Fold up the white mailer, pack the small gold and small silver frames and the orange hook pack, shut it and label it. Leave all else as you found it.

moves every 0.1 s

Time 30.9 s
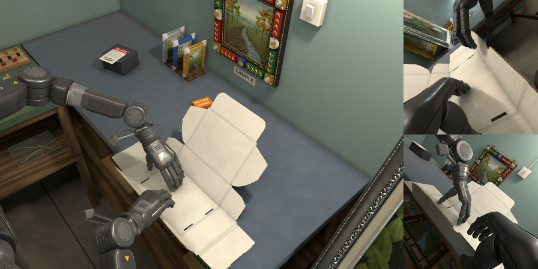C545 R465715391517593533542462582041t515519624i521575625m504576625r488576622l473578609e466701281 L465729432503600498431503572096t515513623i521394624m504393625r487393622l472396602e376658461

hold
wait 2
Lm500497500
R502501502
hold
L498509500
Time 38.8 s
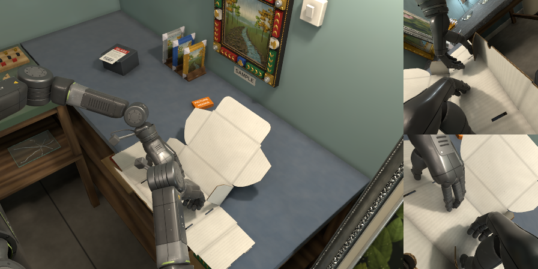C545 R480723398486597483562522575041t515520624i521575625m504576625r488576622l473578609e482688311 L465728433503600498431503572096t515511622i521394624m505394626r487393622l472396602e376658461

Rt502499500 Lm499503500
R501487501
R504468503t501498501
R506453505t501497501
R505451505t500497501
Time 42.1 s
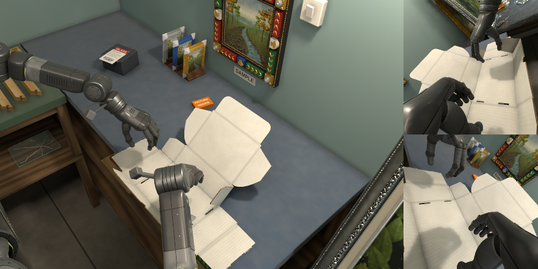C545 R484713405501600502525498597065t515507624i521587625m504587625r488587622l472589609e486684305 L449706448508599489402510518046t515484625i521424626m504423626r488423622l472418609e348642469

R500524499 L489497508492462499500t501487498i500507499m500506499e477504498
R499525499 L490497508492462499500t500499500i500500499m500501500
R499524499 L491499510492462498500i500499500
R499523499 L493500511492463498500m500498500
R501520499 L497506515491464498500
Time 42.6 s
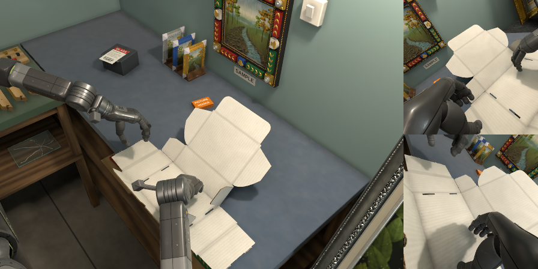C545 R484725405501600502525498597065t515507624i521587625m504587625r488587622l472589609e482688303 L445705452519597484410510458043t515482625i521424625m504424625r488424622l472422609e339646468

R500517499 L504513520489467498500
R500515499 L516526528487478497500
R500512499 L528538534486490495500e524515500
R500511498 L535544536486498495500
Rt501502501 L538544535487501495500
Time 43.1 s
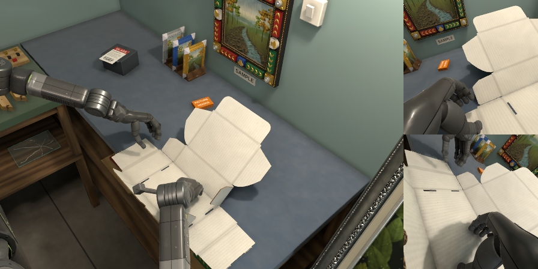C545 R484728406501600502525498597067t514505624i521587625m504587625r488587622l472589609e481690303 L455721466529591469424502435043t515482625i521424626m504424625r488424622l472422609e346653467

L537531518490501495500
Rt502503501 L534516497494500496500
L519498480500500500500
Rt501505501 L502488476505500505500
L491481476510500509500r500498501
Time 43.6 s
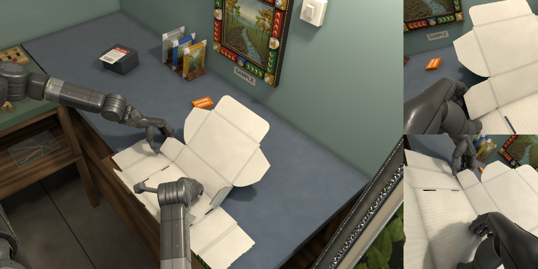C545 R484728406500600501525499597067t515505624i521587625m504587625r488587622l472589609e482690304 L465725464530589464424500435043t515482625i521424626m504424625r488424622l472422609e357657466

Rt501505501 L490478476514500512500r500499500
L493481472517500514500
L497485469519500514500i501500500e523489500
Rt502506500 L503490466519500512500
L508494466518501510500
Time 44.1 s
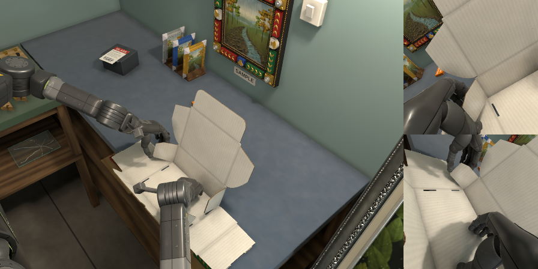C545 R484728406501600501525499597066t515505624i521587625m504587625r488587622l472589609e482690304 L461718451510599493425503434044t515482625i521423626m504424625r488423622l472422609e363653466

L514499467515501506500i501502500
Rt502506501 L518503471511501502500
Rt502506501 L522509476507500499500
L524512482505500497500e527511487
L525517488504500497500i500500499e525511486
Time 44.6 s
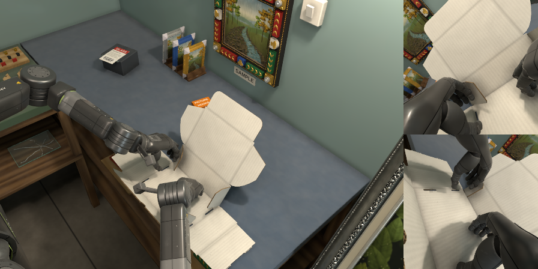C545 R484728405500600501525499597066t515506624i521587625m504587625r488587622l472589609e482690304 L470721440510599508425512435043t515482625i522426625m504424625r488423622l472422609e379657461

L524519494
R499511498t502506500 L516516497
L507507499i500498500
Rt501507500 L499482498i500498501
Rt501507501 L494458495i500497501
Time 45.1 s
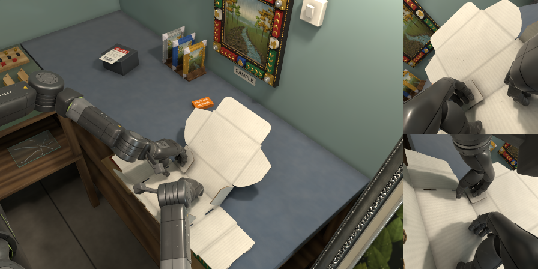C545 R484728405500600501525499597066t515506624i521587625m504587625r488587622l472589609e481689304 L475722439511599509425514436043t515482625i521425625m504424625r488423622l472422609e385660457

L479450492501501499500e485475514
L461463490501501499500e473480517
L445481490501500499500e462490517
L437490490501500498500i500501500e455497515
L434496489502500498500e454500512
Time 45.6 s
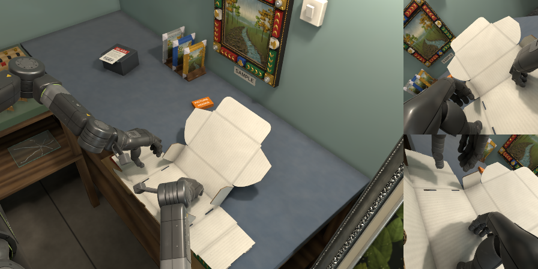C545 R484728405500600501525499597066t515506625i521587625m504587625r488587622l472589609e481690304 L454708434514598511425518436044t515482625i521424625m504424625r488423622l472422609e371652464

L434498489e453501509
L441508490501500499500e456506505
Rt502508500 L449519492501500499500e462511500
L469535495e477517497
L489542500e491519495
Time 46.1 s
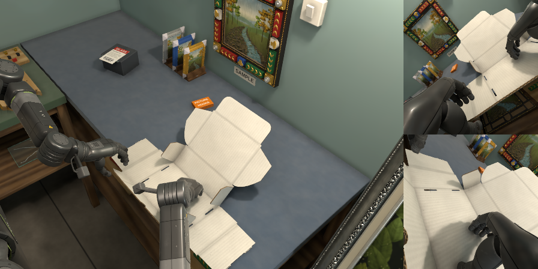C545 R484728405501600501525499597065t514507624i521587625m504587625r488587622l472589609e481690304 L431716431516598513425521437043t515482625i521424625m504424625r488423622l472422609e353656466

L507530509500502501500e498509498
L517508517500505501500e497494502
Rt503507500 L524491522498508503500e498481505
L529487521496509505500e504476506
Rt503507501 L533490515495509507500e514480504
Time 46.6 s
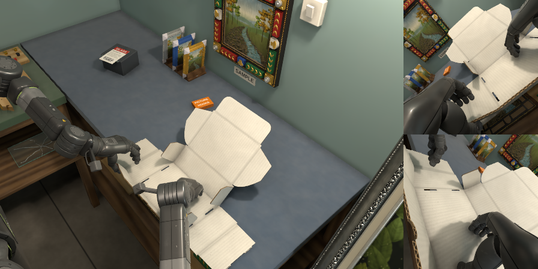C545 R484728405501600501525499597065t514507624i521587625m504587625r488587622l472589609e481690304 L440718438513599509418516444044t515483625i521424625m504424625r488423622l472422609e352653467

L535495508494509508500
L536499500492506509500
Rt503508501 L535501493489503510500t501497499
L532503485486500511500t502497499
L527504479483499513500
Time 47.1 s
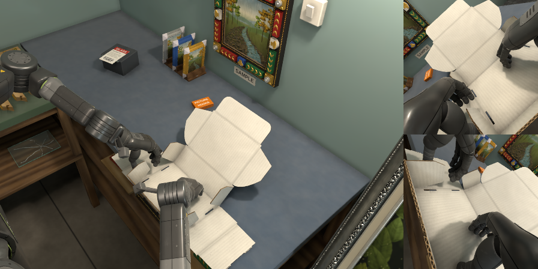C545 R484728405501600501524499597066t515506625i521587625m504587625r488587622l472589609e481689304 L453718437499600494414496450043t514482624i521424625m504424625r488423622l472422609e367649466

Rt503508500 L519506473485499511500e533498492
L512508469489499508500
L504512468494500504500t503499500
L498514470t503500501
L496512479
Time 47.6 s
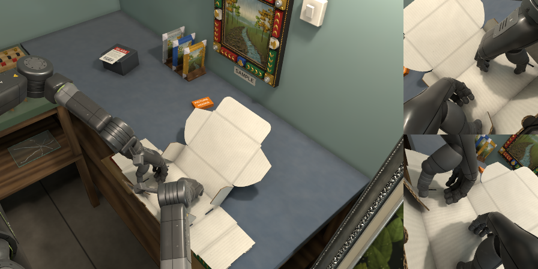C545 R484728405500600501524499597065t515506624i521587625m504587625r488587622l472589609e482690304 L458723421487597478416478451041t516480624i521424625m504424625r488423622l472422609e378651462

L497505490
L501488499
Rt503509500 L504469503t501502500
L506454505t500503500e501473504
L505451505
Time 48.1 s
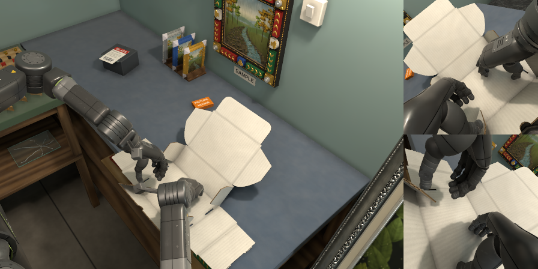C545 R484728405500600501524499597065t515507624i521587625m504587625r488587622l472589609e482690304 L459712421488597478416478451043t516482624i521424625m504424625r488423622l472422609e379647463

L503465503t499501500
Rt502509501 L502483502
L501496501
hold
hold
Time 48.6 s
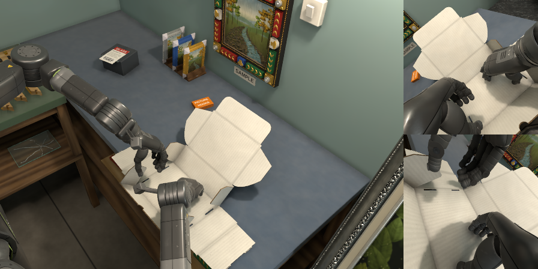C545 R484728405500600501524499597065t515507625i521587625m504587625r488587622l472589609e482690304 L459705421487597478416478451043t516483624i521424625m504424625r488423622l472422609e379642463

hold
hold
L500500501
L500501502
hold
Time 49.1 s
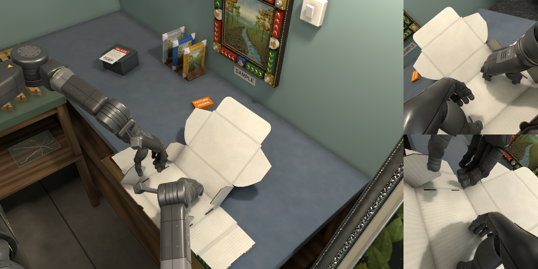C545 R484728405500600501524499597065t515507625i521587625m504587625r488587622l472589609e482690304 L459706421487597478416478451043t516483624i521424625m504424625r488423622l472422609e379642463

hold
hold
L489500507501509494500t499504500i500495500m500495500r500496500l500495500
L478500514501518487500t499507500i500493500m500493500r500493500l500493500
L468500520501524482500r500494500l500495500
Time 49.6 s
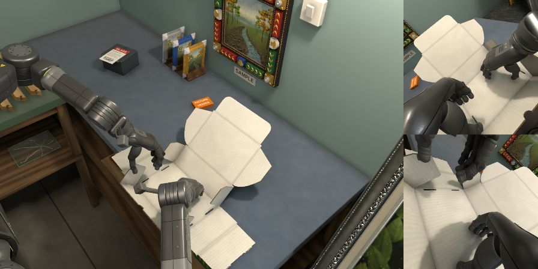C545 R484728405500600501524499597065t516507625i521587625m504587625r488587622l472589609e482690304 L454706425494598481408487464053t515487624i521419625m504419625r488418622l472416609e371643466

L467500520501526480500l500497500
Rt501509500 L468500520501526481500l500499500
L470501518501525482500e437493500
L475500516501521485500
L481500513501517487500
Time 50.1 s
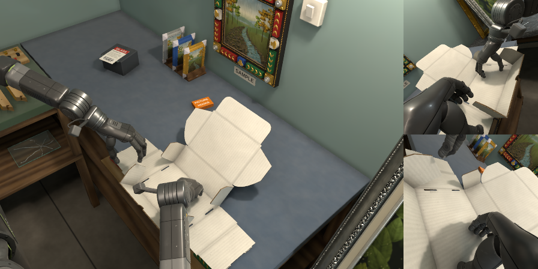C545 R484728405501600501524499597065t514507624i521587625m504587625r488587622l472589609e481690304 L440706433515597481401516502057t514489624i521418625m504417625r488417622l472414609e340642468

Rt503508500 L485500511500514489500
L486501511500513490500
L487501511501512491500
L487501510501512492500
L487501509501512492500
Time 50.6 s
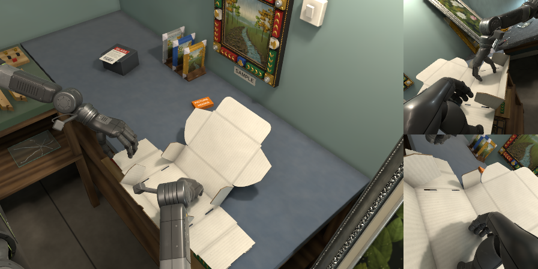C545 R484728405501600501524499597065t515507624i521587625m504587625r488587622l472589609e481690304 L434706438526594477407531522057t514489624i521418625m504417625r488417622l472414609e329642466

L487501509501513491500
L484501511501515489500
L479502515501519486500e479522489
L476509517501521484500
L477521517501521484500
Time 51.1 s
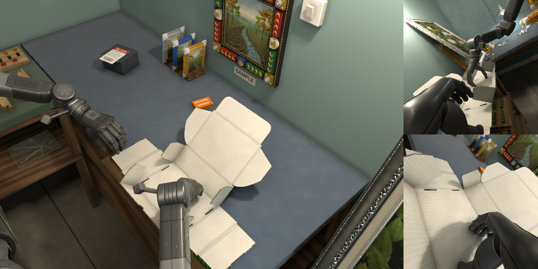C545 R484728405501600501524499597065t514507624i521587625m504587625r488587622l472589609e482690304 L424708444538588470425548546057t514489624i521418625m504417625r488417622l472414609e319651462

L484534513501516488500e504530494
Rt504508501 L492546507501509493500e508538492
L501548503499503497500e511543489
Rt504509501 L507542505498501497500e514542488
L514529511498500497500e519538489
